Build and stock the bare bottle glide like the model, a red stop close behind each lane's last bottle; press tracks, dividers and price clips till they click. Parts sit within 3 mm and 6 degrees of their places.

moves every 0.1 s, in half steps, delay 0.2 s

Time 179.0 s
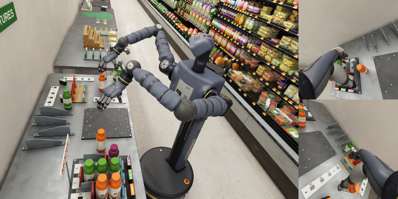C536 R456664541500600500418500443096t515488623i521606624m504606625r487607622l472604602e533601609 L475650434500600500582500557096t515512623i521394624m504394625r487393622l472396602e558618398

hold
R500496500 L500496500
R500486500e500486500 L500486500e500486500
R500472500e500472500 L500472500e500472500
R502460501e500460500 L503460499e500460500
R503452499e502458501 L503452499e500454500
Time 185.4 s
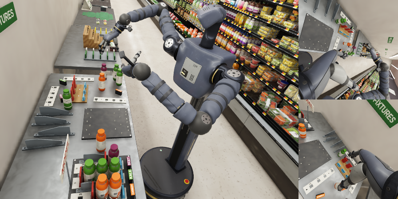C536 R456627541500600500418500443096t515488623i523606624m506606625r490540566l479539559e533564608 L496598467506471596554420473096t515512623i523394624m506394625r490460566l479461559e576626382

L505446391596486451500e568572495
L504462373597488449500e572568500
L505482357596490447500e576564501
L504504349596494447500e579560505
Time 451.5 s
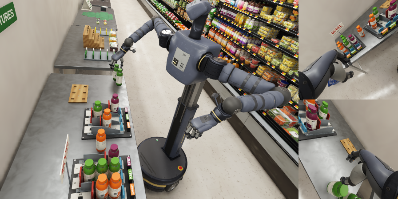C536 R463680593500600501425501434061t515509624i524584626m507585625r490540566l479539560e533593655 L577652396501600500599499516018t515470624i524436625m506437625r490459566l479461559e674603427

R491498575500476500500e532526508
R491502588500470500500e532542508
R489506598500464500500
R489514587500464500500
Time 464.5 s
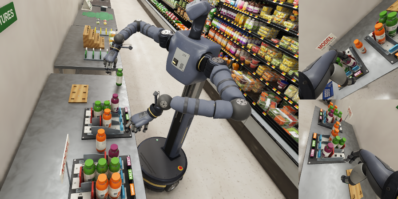C536 R460659546499600499460499409051t515514624i524579626m506579626r490540566l479539560e503602643 L507672414501600500599499516060t515491624i524416625m506416625r490459566l479461559e605610398

R493468600500510500500e583482539 L395528525499498502500
R492472591500510500500 L395526525499496502500
R496484568501512498500 L402528524
R496492542501510498500 L412528520499498502500
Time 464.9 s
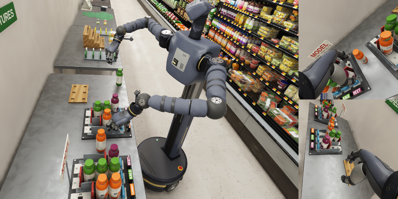C536 R458652567499600499453499412051t515514624i524579626m506579626r490540566l479539560e520597652 L484678420501600500598499518060t515491624i524416625m506416625r490459566l479461559e582614404

R499498517501506498500 L435526513499498502500
L462522507
L483512499
L495504498
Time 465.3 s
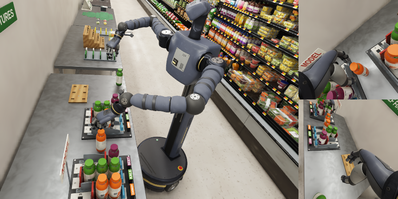C536 R457651575500600500447500415051t515514624i524579626m506579626r490540566l479539560e524596653 L468684424500600501598500520060t515491624i524416625m506416625r490459566l479461559e568618411

R502498501 L500500500500498500500
hold
hold
hold
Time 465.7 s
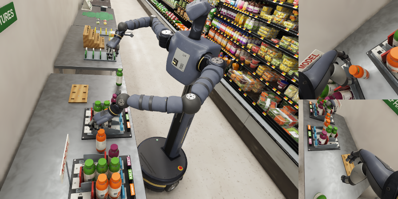C536 R458650575500600500447500415051t515514624i524579626m506579626r490540566l479539560e524596653 L466685424500600500598500520060t515491624i524416625m506416625r490459566l479461559e567619412

hold
hold
L501498498
R500500500 L501498498
hold
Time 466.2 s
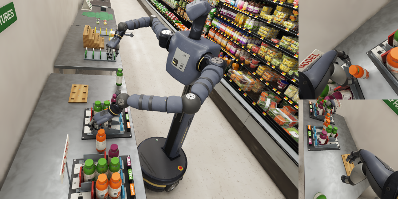C536 R458650575500600500447500415051t515514624i524579626m506579626r490540566l479539560e524596653 L466685424500600500598500520060t515491624i524416625m506416625r490459566l479461559e567619412

hold
hold
L501522503499502502500t500490500i500509500m500508500
L501544503497504501500t500486500i500512500m500512500
L501546503t500487500i500512500m500512500
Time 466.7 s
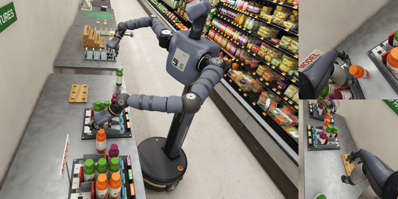C536 R458651575500600500447500415051t515514624i524579626m506579626r490540566l479539560e524596653 L466686424500600500598500520057t515489624i524417625m506417625r490459566l479461559e567620412

L497530501500502500500t500489500i500512500m500512500
L500516500t500498500i500502500m500501500r500500499
Lt501488497i499504499m500504498r500500498l500500499
Lt503475492i498508497m499508496r500500497l500500497
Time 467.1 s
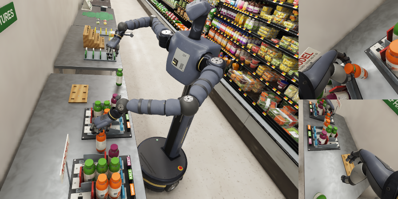C536 R458651575500600500447500415051t515514624i524579626m506579626r490540566l479539560e524596653 L466693424500600499598500518034t515479625i524430626m507430626r490459566l479461559e566623413

Lt504471490i498513496m499513495r500500497
Lr500500497
Lt503472490i499516496m500515495r500500497l501499498
Lr500500497l501499498
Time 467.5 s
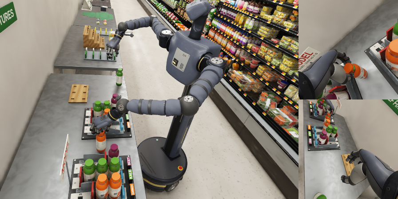C536 R458651575500600500447500415051t515514624i524579626m506579626r490540566l479539560e524596653 L466693424500600499598500518031t515475624i523429625m506429624r490460563l479461556e566623413

Lr500500497l500499498
hold
Lt503471490i498514496r500499497l500500498
hold
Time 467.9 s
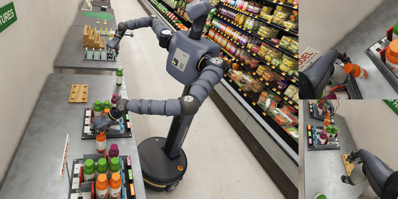C536 R458651575500600500447500415051t515514624i524579626m506579626r490540566l479539560e524596653 L466693424500600499598500518031t515476624i524431625m506429624r490460559l479459554e566623413

hold
L500482500500502500500r499499498l500499498e500484496
L500460500500506500500e502470490
L499444502500518500500
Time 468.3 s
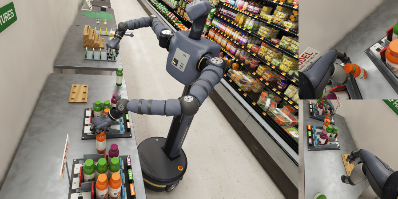C536 R458651575500600500447500415051t515514624i524579626m506579626r490540566l479539560e524596653 L466692424500600499598500518031t514475624i524431625m506429625r490458557l479459552e566622413

L503442508500530500500
L507436519502536501500
L509428524502538501500
L512422532500538500500
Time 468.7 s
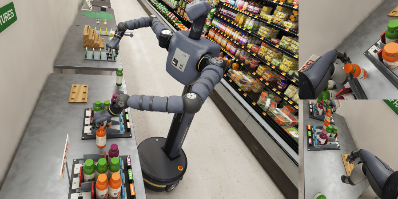C536 R457651575500600500447500415051t515514624i524579626m506579626r490540566l479539560e524596653 L467681426500600500600500499031t514476624i524431625m506429625r490458556l478458551e568616411

L515418540500538500500
L522430545500536500500
L529442548500536500500t505471490r500499500
L534458552501538498500e507484494
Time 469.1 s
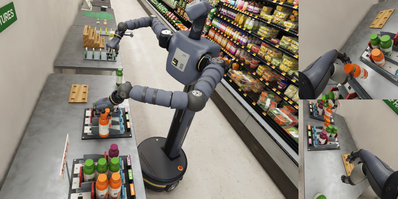C536 R457651575500600500447500415051t515514624i524579626m506579626r490540566l479539560e524596653 L470665434499600500596501472031t514476624i524431625m506429625r490458556l478458551e570611408

L535466553501538498500e509488495
L538476552500536500500e509496495
L539484555500536500500e509498495
L539490555501536498500
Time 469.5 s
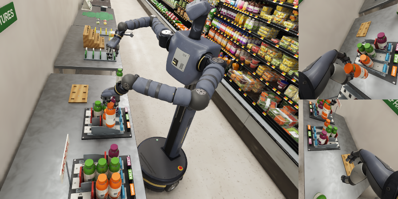C536 R457650575500600500447500415051t515514624i524579626m506579626r490540566l479539560e524595653 L477658445499600499585500447031t515476624i524431625m506430625r490457556l478458551e572609407

L535492553501536498500
L531500549502538501500
L525510546501538498500
L515520540501536498500
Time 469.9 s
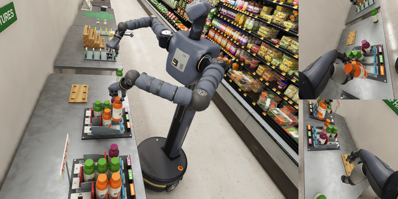C536 R457651575500600500447500415051t515514624i524579626m506579626r490540566l479539560e524596653 L485657456499600500567500426031t515476624i524431625m506430625r490457556l478458551e572610407

L505530533500536500500
L497540525500536500500
L492542518500536500500e466524526
L492538512500534500500e469518525
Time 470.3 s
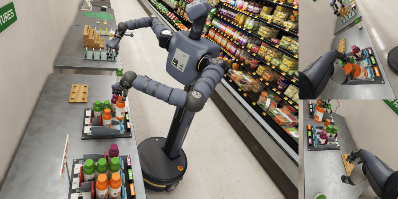C536 R457651575500600500447500415051t515514624i524579626m506579626r490540566l479539560e524596653 L486663463500600500544500410031t515476624i524431625m506430625r490457556l478458551e567615411

L497532507500530500500e475516522
L500522504500522500500e482514516
L501512503500514500500e489508510
L500502500500508500500e493502506
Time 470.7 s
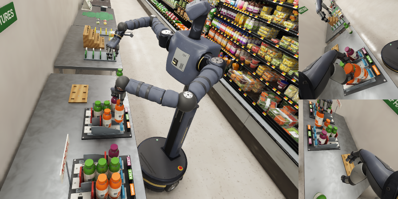C536 R457651575500600500447500415051t515514624i524579626m506579626r490540566l479539560e524595653 L485671465500600500524500403031t515476624i524431625m506430625r490457556l478458551e562619415

Le497500503
hold
hold
L502498501
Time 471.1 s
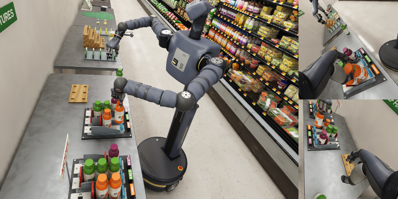C536 R457651575500600500447500415051t515514624i524579626m506579626r490540566l479539560e524595653 L485671465500600500520500402031t515476624i524431625m506430625r490457556l478458551e561620416

hold
L500500500
L493512497501500503500
L486526496503498503500
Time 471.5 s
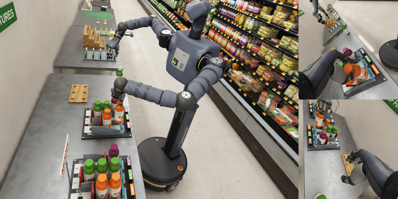C536 R457651575500600500447500415051t515514624i524579626m506579626r490540566l479539560e524595653 L485672465500600500520500402031t515476624i524431625m506430625r490457556l478458551e561620416

L488542497
L493552497
L496550498
L496538500e496514509
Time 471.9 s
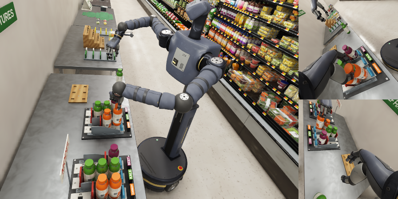C536 R457651575500600500447500415051t515514624i524579626m506579626r490540566l479539560e524595653 L483680465499600501521501402031t515476624i524430625m506430625r490457556l478458551e560625419

L497524501e495508506
L498514499e498506504
L500510500e499504502
L500506500
